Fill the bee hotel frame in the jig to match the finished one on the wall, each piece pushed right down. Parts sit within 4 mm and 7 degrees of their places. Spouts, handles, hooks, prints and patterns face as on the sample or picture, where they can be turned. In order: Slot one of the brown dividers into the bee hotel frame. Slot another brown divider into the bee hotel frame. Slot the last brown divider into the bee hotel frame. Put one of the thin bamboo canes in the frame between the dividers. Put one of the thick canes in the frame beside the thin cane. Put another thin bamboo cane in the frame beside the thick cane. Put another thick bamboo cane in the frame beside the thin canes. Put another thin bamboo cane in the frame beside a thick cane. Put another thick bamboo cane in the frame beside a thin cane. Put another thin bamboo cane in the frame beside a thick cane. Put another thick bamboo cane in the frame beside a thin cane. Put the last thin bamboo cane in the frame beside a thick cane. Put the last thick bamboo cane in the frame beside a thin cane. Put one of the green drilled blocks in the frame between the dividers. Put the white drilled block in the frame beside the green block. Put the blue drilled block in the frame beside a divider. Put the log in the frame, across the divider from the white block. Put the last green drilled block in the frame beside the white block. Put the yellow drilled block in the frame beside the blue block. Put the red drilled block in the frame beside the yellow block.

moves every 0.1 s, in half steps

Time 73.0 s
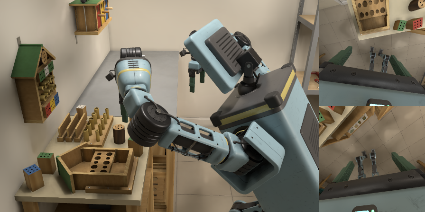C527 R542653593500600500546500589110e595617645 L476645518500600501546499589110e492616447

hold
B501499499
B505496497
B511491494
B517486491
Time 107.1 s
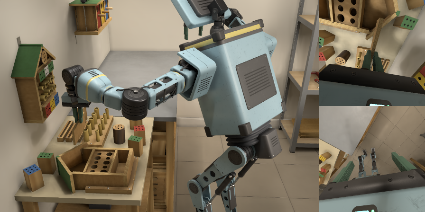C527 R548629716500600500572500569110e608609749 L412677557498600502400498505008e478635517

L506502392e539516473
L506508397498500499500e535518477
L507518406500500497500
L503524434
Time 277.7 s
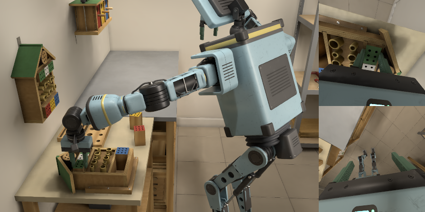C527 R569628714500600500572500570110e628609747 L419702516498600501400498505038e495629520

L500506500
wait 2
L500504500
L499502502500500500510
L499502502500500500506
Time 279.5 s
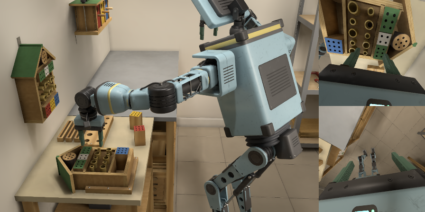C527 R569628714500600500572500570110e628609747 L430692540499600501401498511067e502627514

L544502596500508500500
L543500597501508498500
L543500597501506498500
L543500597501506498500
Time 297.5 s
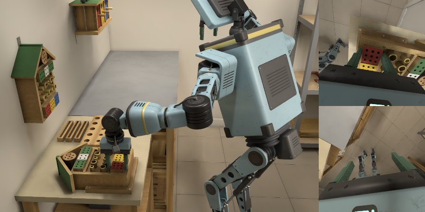C527 R569629714500600500572500570110e628609747 L457703513500600501400500505056e532634499

L500470503
L498446509e504492498
L494424516e497490500
L489412528e490486502
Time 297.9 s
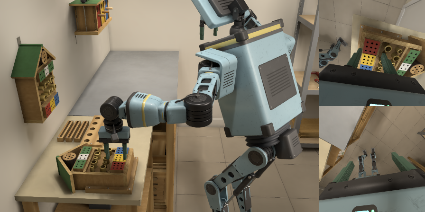C527 R569628714500600500572500570110e628609747 L457689515500600501400500505056e532632499

L486410541500500500524e479484506
L482412545e468484510
L485422542
L488442532e474478509
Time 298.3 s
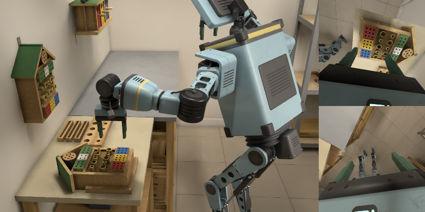C527 R569629714500600500572500570110e628609747 L453671524500600501400500506080e527629501

L493464520e484474507
L497482510e495480503
L499494504
hold
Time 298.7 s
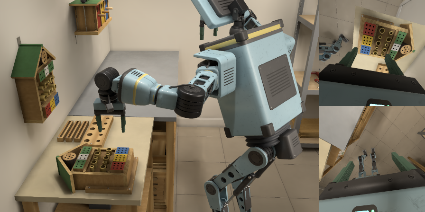C527 R569629714500600500572500570110e628609747 L453668526500600501400500506080e525625501

hold
hold
hold
hold
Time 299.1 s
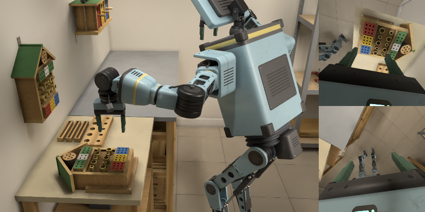C527 R569629714500600500572500570110e628609747 L453668526500600501400500506080e525625501

hold
hold
hold
hold
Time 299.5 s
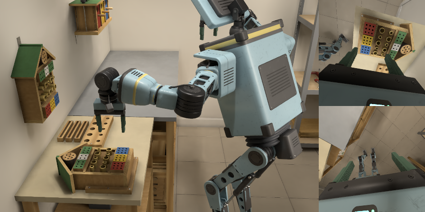C527 R569629714500600500572500570110e628609747 L453668526500600501400500506080e525625501

done
